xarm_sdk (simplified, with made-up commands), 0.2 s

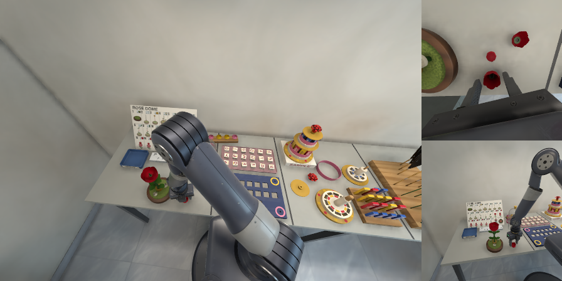R 261 325 34, 0 0 -100, 25 -97 0, 50. Base. Head 6 50. Camera 17 163 824, 64 6 -77, 10 -100 0
arm.set_servo_cartesian([260.9, 324.9, 34.5, -179.9, -0.3, 14.7])
arm.set_gripper_position(384)
base.move(0.0, 0.0, 0.0)
head.move(5.7, 50.3)

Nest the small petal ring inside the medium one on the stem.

arm.set_servo_cartesian([260.6, 325.3, 34.1, -179.9, -0.3, 14.7])
arm.set_gripper_position(369)
base.move(-0.1, 0.2, 0.0)
